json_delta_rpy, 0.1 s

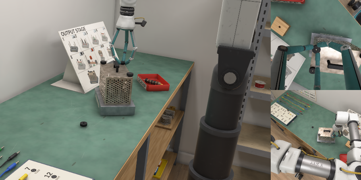R 457 -360 173, 0 0 -100, -18 98 0, 19, tips 0 -14 196, 16 1 197, -11 13 198. Base. Camera 8 906 560, 27 -89 -36, -94 -32 9

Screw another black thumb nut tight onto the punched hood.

{"arm": {"position": {"x": -0.5, "y": 0.1, "z": 0.0}, "grip": 0.09, "index": {"index_x": -0.5, "index_y": 1.0, "index_z": -0.1}, "middle": {"middle_x": -0.5, "middle_y": -1.6, "middle_z": -0.5}}}
